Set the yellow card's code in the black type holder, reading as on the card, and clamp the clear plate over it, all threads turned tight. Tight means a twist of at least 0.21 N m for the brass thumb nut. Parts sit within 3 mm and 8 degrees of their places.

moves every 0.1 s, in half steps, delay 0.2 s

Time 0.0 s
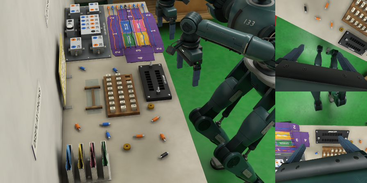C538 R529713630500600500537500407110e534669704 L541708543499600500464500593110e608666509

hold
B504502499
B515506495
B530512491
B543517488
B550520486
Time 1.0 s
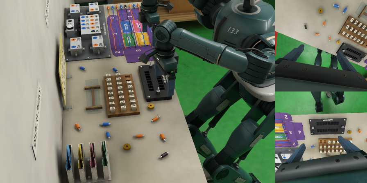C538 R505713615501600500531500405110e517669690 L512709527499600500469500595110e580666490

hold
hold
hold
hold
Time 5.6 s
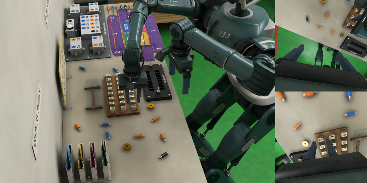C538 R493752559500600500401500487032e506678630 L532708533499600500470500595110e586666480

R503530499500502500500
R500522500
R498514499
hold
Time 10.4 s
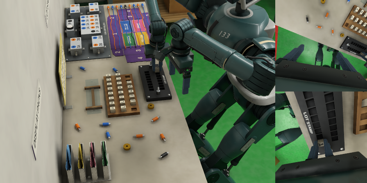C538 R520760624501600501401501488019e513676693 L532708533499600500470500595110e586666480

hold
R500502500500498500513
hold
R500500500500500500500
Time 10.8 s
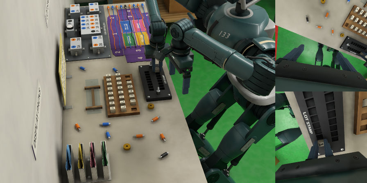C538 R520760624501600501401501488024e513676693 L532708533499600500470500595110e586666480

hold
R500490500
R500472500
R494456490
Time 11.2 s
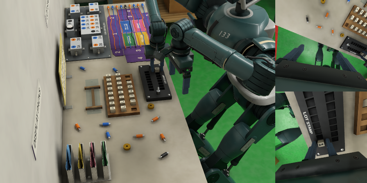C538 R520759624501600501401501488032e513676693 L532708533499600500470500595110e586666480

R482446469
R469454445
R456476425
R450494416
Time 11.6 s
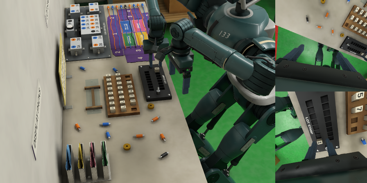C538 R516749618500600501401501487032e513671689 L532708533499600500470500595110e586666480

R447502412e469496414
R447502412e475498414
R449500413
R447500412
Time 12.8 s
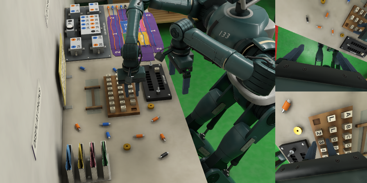C538 R491758575501600501401501488032e502680645 L532708533499600500470500595110e586666480

hold
R500502500
hold
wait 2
R500500500500500500468
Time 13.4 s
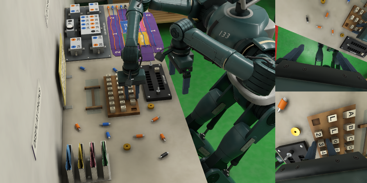C538 R491760575501600501401501488032e501681645 L532708533499600500470500595110e586666480

hold
hold
hold
hold
hold
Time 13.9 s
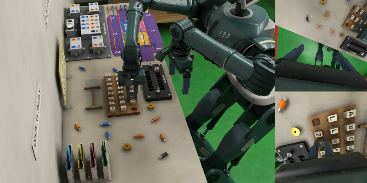C538 R491760575501600501401501488019e501681645 L532708533499600500470500595110e586666480

R500490500
R500472500
R504450506e507468512
R513434520e511456528
R527436540
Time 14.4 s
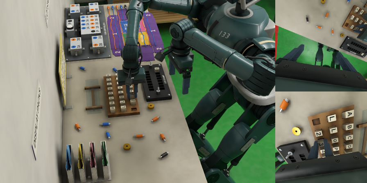C538 R492756575501600501401501487019e502678647 L532708533499600500470500595110e586666480

R543462563
R551484578
R555496583
R557500583
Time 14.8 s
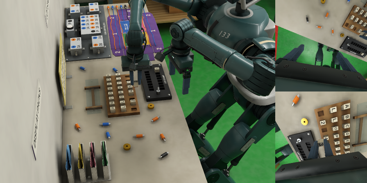C538 R500745588500600500401500487019e505670660 L532708533499600500470500595110e586666480

R556502585
R556502585e528492580
R557502583e532496580
R551512574e527508573
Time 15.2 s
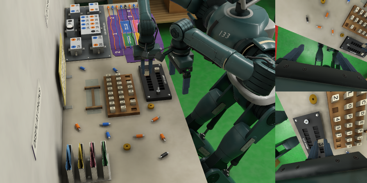C538 R510745604500600500401500487019e509668678 L532708533499600500470500595110e586666480

R538534559e515520552
R524548538e504520529
R512548517
R503536504
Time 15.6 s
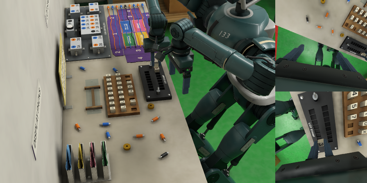C538 R520750619500600501401501487019e513672690 L532708533499600500470500595110e586666480

R500522500
R498512499
hold
hold
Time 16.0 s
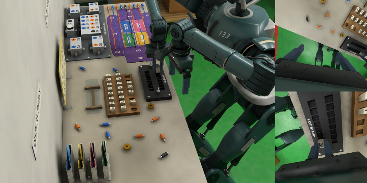C538 R521756620501600501401501488019e511674689 L532708533499600500470500595110e586666480

hold
R500500500
R500504500
R500506500
R500508500
R500510500
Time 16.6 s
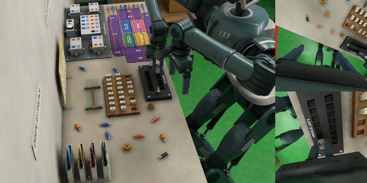C538 R521757620501600501401501488019e511675689 L532708533499600500470500595110e586666480

R500512500
R500512500
R500508500
hold
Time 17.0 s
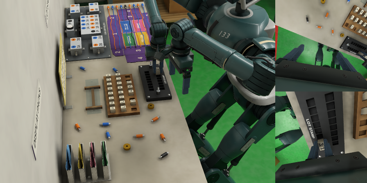C538 R521759620501600501401501488019e510676688 L532708533499600500470500595110e586666480

hold
R500502500500500500513
hold
hold
hold
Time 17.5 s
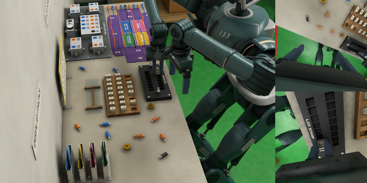C538 R521760620501600501401501488025e510676688 L532708533499600500470500595110e586666480

R501494498
R501476498
R496458494
R482448478
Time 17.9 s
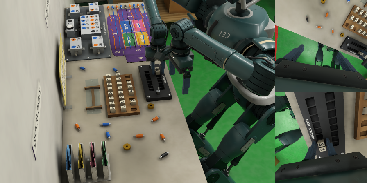C538 R521758620501600501401501488032e511675688 L532708533499600500470500595110e586666480

R466450455e494472466
R452470434e482478440
R444490424e474492425
R441500420e473502422
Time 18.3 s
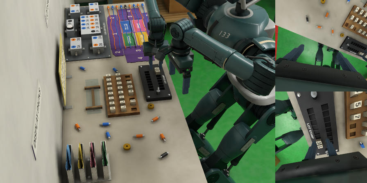C538 R516749613500600501401501488032e510670682 L532708533499600500470500595110e586666480

R439500419e476506422
R439500419
R441502420
R441502420
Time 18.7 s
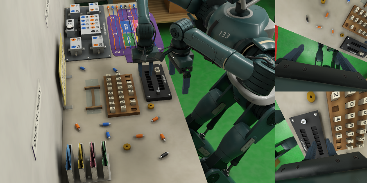C538 R503748595501600501401501487032e505671664 L532708533499600500470500595110e586665480

R439500419
R441500420
R445506426
R454528440
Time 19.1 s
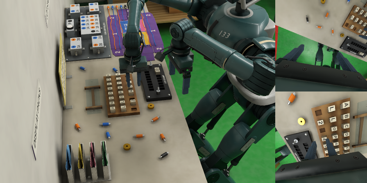C538 R490748577501600501401501487032e503676646 L532708533499600500470500595110e586666480

R467546457
R483548481
R495540497
R499526502
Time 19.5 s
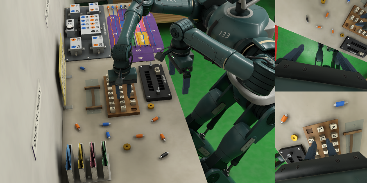C538 R482755565501600501401502487032e503684635 L532708532499600500470500595110e586666480

R500514500500502500500
hold
R500502500
hold
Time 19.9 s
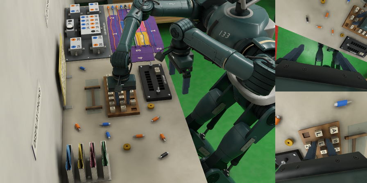C538 R482760565501600501401501488032e502686634 L532708533499600500470500595110e586666480

hold
R500500500500500500468
hold
hold
hold
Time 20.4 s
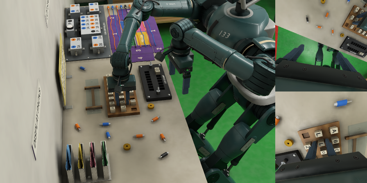C538 R482760565501600501401501488019e502686635 L532708533499600500470500595110e586666480

hold
R500486500
R500466500
R508444511e506460516
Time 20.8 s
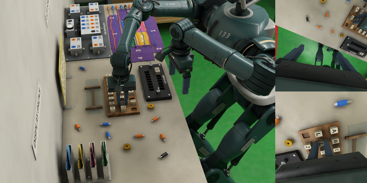C538 R482759565501600501401501488019e503686635 L532708533499600500470500595110e586666480

R519430525
R534442543
R552468563
R560490574
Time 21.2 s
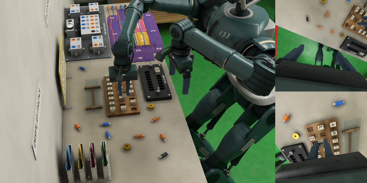C538 R486746570501600501401501488019e503676642 L532708533499600500470500595110e586666480

R563498577
R563502577
R563502577
R563502575e518482573
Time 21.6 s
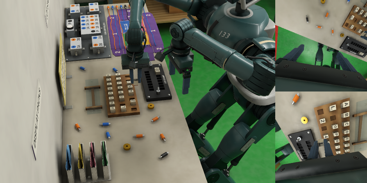C538 R499745587500600501401500488019e504671659 L532708533499600500470500595110e586666480

R563502575e520484572
R563502577500500500500e522492573
R563502577e524498574
R554518566e520504559
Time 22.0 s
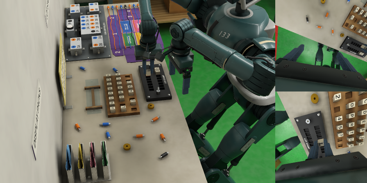C538 R512745604500600500401500488019e508668676 L532708533499600500470500595110e586666480

R539542548
R523550527
R508544511
R502532501
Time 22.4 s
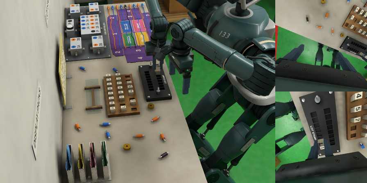C538 R521752615500600500401500488019e511671684 L532708533499600500470500595110e586666480

R498518499
R500508500
R500502500
hold
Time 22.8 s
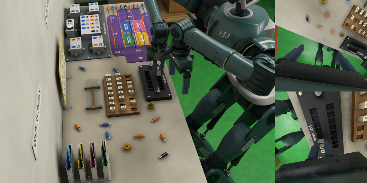C538 R521757615500600501401500488019e509673683 L532708533499600500470500595110e586666480

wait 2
R500502500
R500504500
R500508500
R500512500
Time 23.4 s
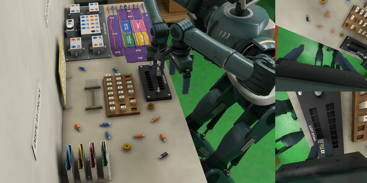C538 R521757615500600501401500488019e509673683 L532708533499600500470500595110e586666480

R500512500
R500512500
R500508500
hold
